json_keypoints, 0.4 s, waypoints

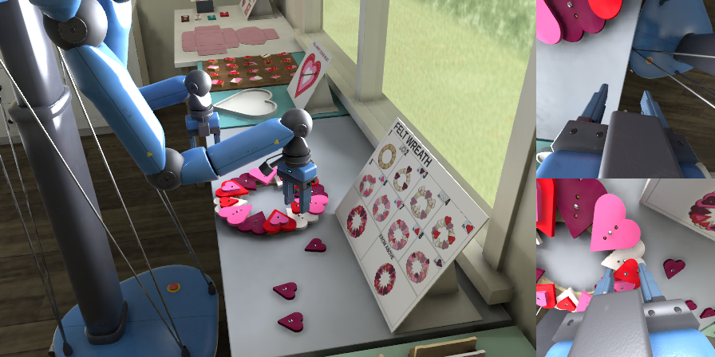R 503 -150 61, 0 -1 -100, 61 -79 0, 45. L 261 140 67, 0 0 -100, -99 -11 0, 61. Base. Camera 392 -1194 795, 3 85 -53, 100 -7 -4
{"right": {"points": [504.0, -148.7, 181.4, 483.5, -124.1, 61.3, 523.4, -175.4, 61.5]}, "left": {"points": [260.8, 140.4, 187.4, 220.8, 135.4, 67.4, 300.8, 144.6, 67.4]}, "base": [0.0, 0.0, 0.000]}

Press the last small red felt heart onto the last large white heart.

{"right": {"points": [507.8, -143.3, 173.5, 488.8, -117.9, 53.5, 526.8, -168.8, 53.5]}, "left": {"points": [260.4, 139.8, 187.8, 220.4, 134.8, 67.8, 300.4, 144.0, 67.7]}}
